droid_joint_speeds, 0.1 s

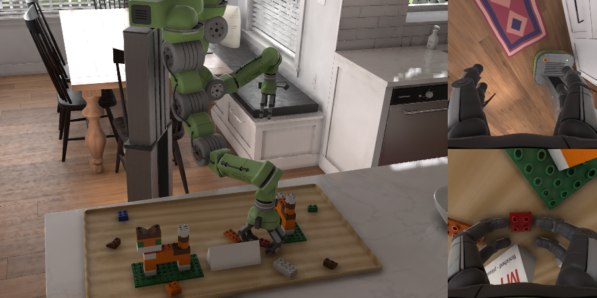R joints 44 16 19 71 130 134 101, 421 -530 5, 0 0 -100, 96 -26 0, 39, tips 19 -27 130, 18 27 130, -18 27 130, -18 -28 130. L joints 40 -38 70 83 64 -153 114, 316 397 73, 0 0 -100, 0 -100 0, 126, tips 18 74 147, 18 -74 147, -18 -74 147, -18 74 147. Torso joints 816. Base. Camera 530 -1779 982, -17 87 -46, 98 20 3

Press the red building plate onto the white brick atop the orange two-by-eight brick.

[0.00, 0.00, 0.00, 0.00, 0.00, 0.00, 0.00, 0.70, 0.000, 0.025, 0.004, 0.000, -0.027, 0.003, 0.000, -0.026, 0.004, 0.000, 0.026, 0.003, 0.00, 0.00, 0.00, 0.00, 0.00, 0.00, 0.00, 0.00, 0.000, 0.000, 0.000, 0.000, 0.000, 0.000, 0.000, 0.000, 0.000, 0.000, 0.000, 0.000, 0.000, 0.000, 0.000, 0.00]
